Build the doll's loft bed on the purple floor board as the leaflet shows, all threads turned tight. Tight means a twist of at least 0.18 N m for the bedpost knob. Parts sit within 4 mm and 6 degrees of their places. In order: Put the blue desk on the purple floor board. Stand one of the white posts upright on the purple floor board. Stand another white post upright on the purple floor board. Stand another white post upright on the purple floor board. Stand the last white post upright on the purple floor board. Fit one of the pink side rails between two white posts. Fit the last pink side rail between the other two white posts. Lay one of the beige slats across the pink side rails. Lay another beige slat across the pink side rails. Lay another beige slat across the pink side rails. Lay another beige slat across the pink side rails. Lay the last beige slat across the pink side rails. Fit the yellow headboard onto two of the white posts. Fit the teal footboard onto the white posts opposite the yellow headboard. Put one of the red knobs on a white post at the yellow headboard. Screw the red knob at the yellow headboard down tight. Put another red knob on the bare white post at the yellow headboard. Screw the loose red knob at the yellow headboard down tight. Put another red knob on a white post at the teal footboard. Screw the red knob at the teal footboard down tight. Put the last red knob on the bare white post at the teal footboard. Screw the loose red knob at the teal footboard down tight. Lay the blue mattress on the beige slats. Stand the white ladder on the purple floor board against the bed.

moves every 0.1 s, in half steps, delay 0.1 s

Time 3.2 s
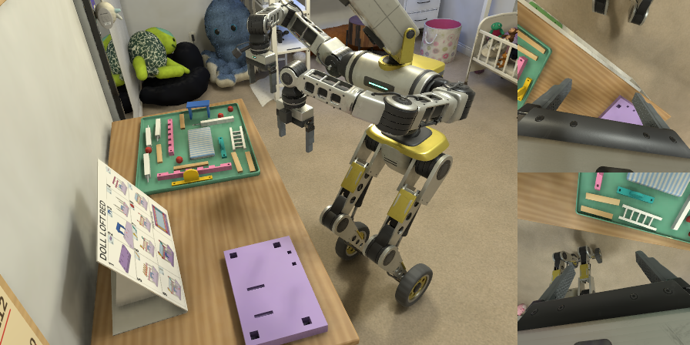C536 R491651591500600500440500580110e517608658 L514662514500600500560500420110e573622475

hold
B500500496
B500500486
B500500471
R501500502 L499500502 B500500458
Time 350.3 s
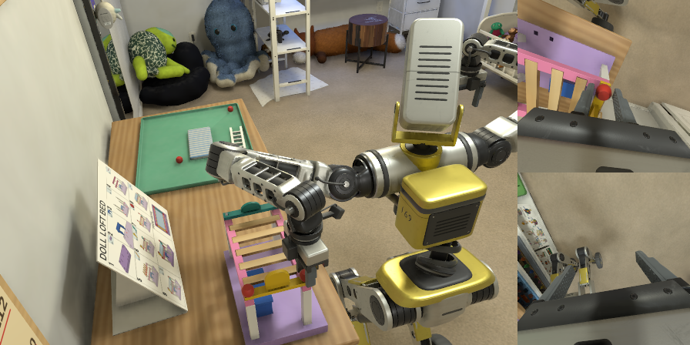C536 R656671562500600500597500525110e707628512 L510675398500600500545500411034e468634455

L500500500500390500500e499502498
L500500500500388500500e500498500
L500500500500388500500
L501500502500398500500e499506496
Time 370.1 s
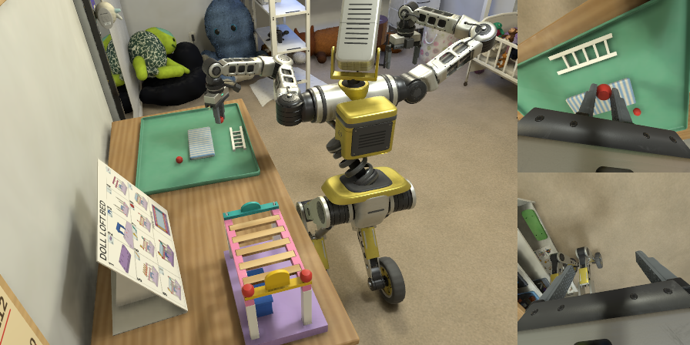C536 R635671660500600500598500521110e685628609 L447691604499600501464500407025e510654638

L478470381500448500500e414450477
L478472381498448501500e404466470
L483472380498450501500e401468460
L494472381498452501500e407468452
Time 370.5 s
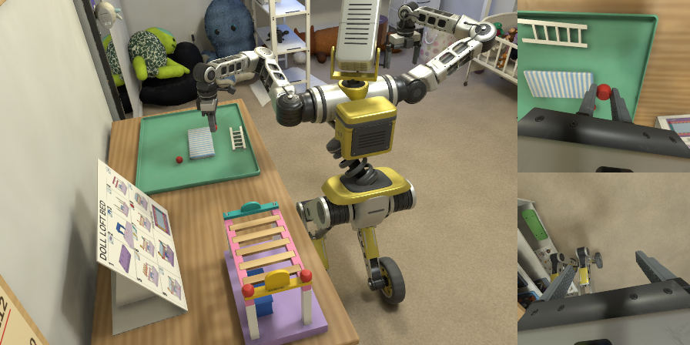C536 R635671660500600500598500521110e685628609 L443684578500600500502500400025e492643633

L507474381500454500500e413468446
L519474382499454498500e417468437
L528472383498452499500e423470431
L529472385498452501500
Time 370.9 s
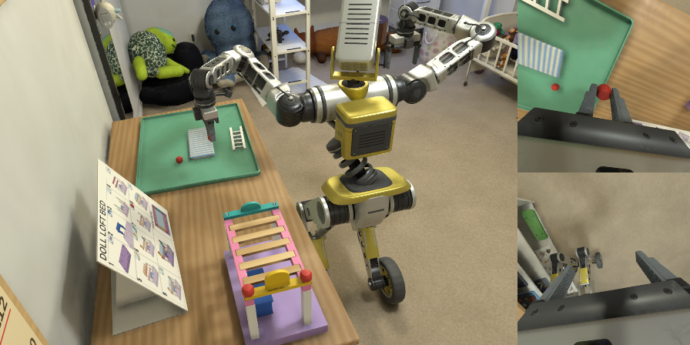C536 R635671660500600500598500521110e685628609 L445678552500600501538501407025e472635621

L522472385498450501500
L516472383499450498500
L511472380499450498500
L509472381498450501500
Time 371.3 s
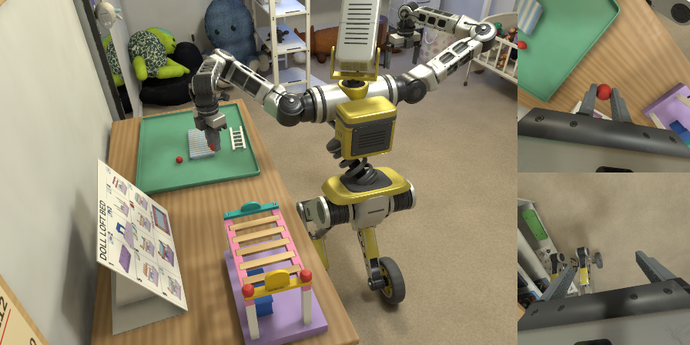C536 R635671660500600500598500521110e685628609 L450672527500600501570501428025e456630600

L510472385498452501500e464490384
L509474395498456501500e486476396
L508478408498462501500e494480410
L508482429498470501500e496492428
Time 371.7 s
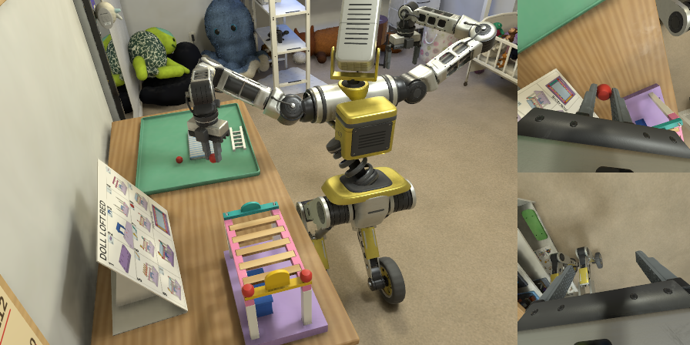C536 R635671660500600500598500521110e685628609 L452666502500600501590500457025e448627575

L506488448498478501500
L503492474498488501500
hold
L500498500
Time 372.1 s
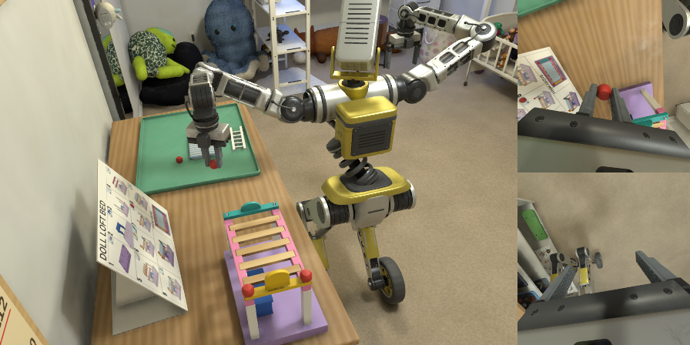C536 R635671660500600500598500521110e685628609 L454664493500600500595500470025e447626563

hold
B498500500
B491500500
B477500501
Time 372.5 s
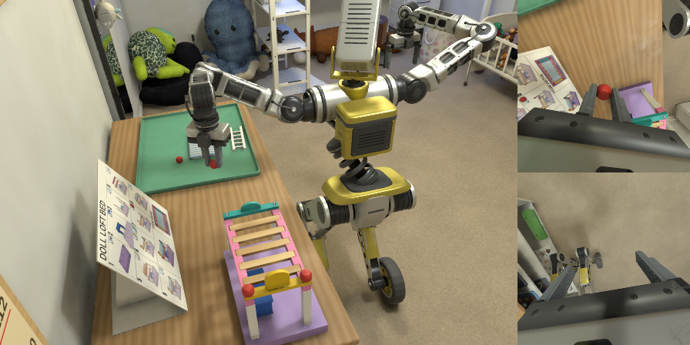C536 R635671660500600500598500521110e685628609 L454663493500600500595500470025e447626563

B463500502
B451500503
B445500503
B445500503
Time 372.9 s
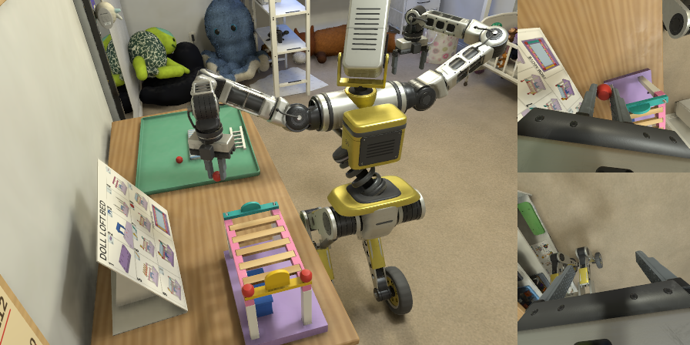C536 R638671643500600500598500522110e688628595 L458663475500600500595500470025e450626548

B452500503
B462500502
B476500501
hold
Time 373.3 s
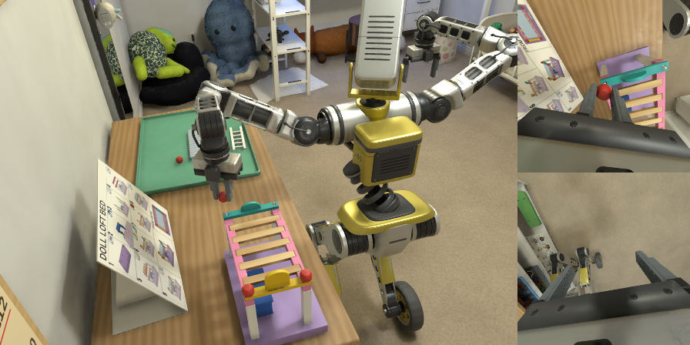C536 R642671624500600500597500523110e692628575 L463664454500600500596500471025e455626526

hold
hold
hold
hold
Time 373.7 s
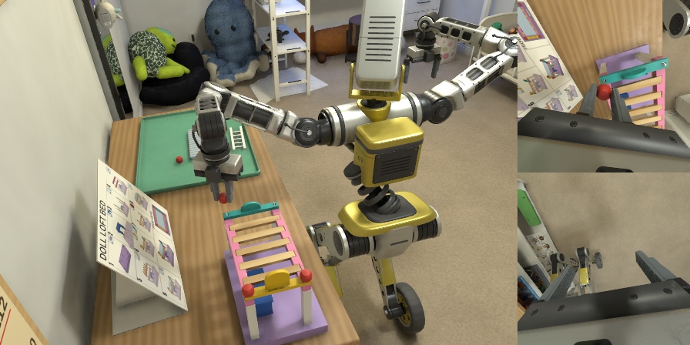C536 R642671624500600500597500523110e693628573 L463663454500600500596500471025e456626524

hold
L502510499
L502518499
L502514499
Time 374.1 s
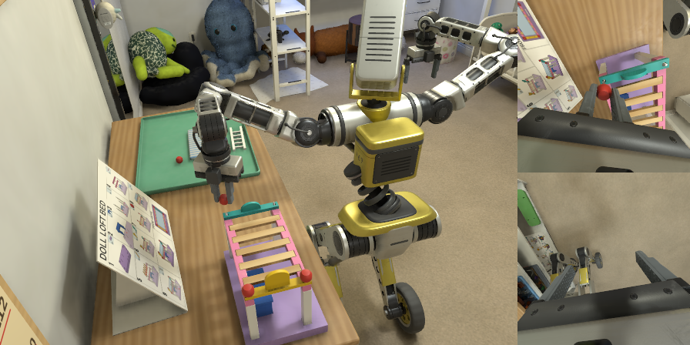C536 R642671623500600500597500523110e693628573 L463664454500600500596500471025e455626524

L500508500
hold
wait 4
L501500502
hold
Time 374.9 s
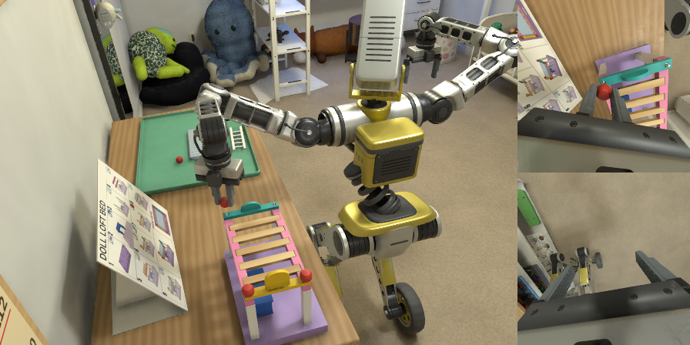C536 R642671623500600500597500523110e693628573 L463667454500600500596500471025e455627524

L501500502
hold
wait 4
L498510499500484500500
L496520495500472500500
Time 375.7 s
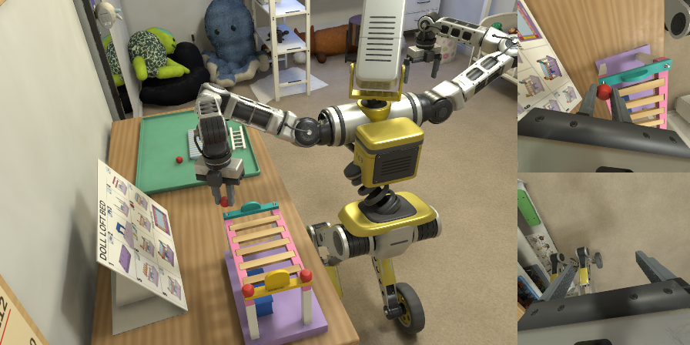C536 R642671623500600500597500523110e693628573 L464667454500600500596500471025e455627524

L499526496500480500500
L500524500
L500518500
L500512500
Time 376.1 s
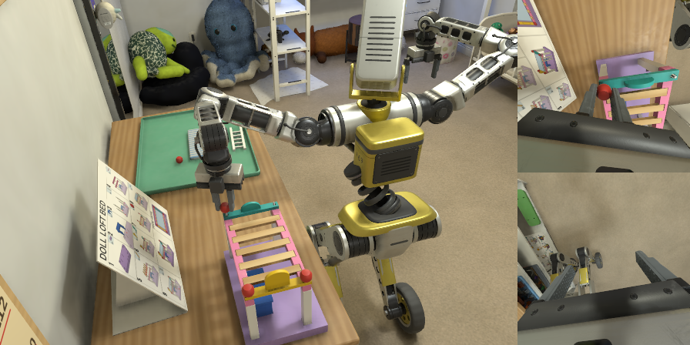C536 R642671623500600500597500523110e693628573 L463671454500600500599500484025e453630524

L500510500
L500510500
hold
L500504500
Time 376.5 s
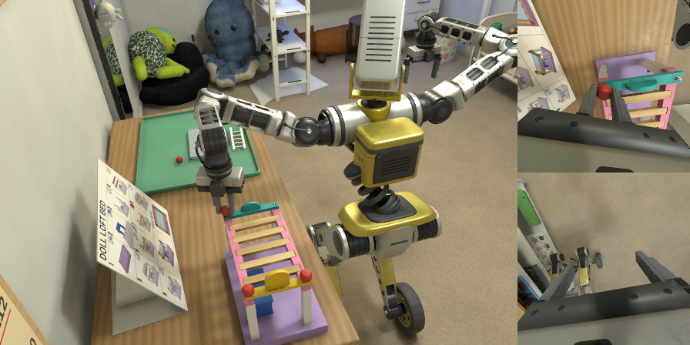C536 R642671623500600500597500523110e693628573 L463674454500600500599500484025e453631524

hold
hold
L500504500500548500500
L500504500500596500500
L498504501500614500500
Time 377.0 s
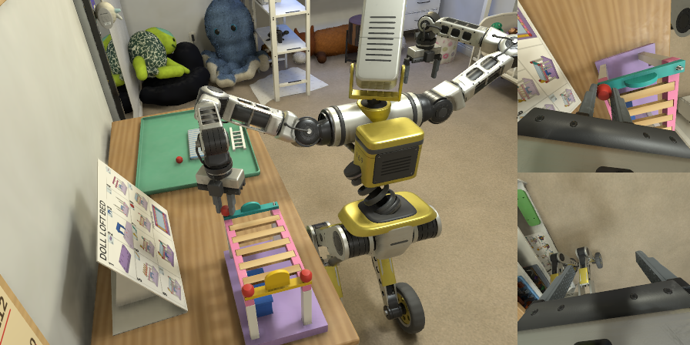C536 R642671623500600500597500523110e693628573 L463674454500600500592500461025e454630525

L498504501500616500500
L498504501500616500500
L500504500502616499500
L500504500502616499500
